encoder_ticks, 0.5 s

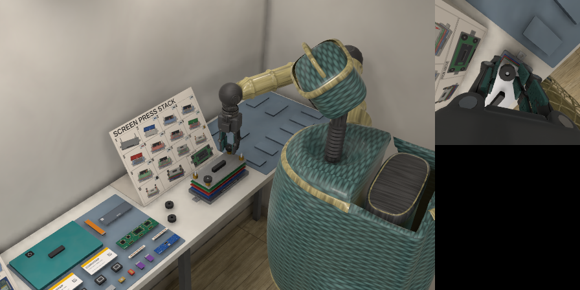R joints 108 71 69 130 92 84 137, 552 -323 104, -1 0 -100, -99 -17 1, 37. Torso joints 646. Base. Camera -268 1083 1306, 43 -68 -59, -85 -53 1
3278,2859,2832,3522,3099,2999,3612,37,646,0,0,2048

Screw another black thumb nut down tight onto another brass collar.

3280,2857,2828,3522,3096,2999,2967,37,645,0,0,2048
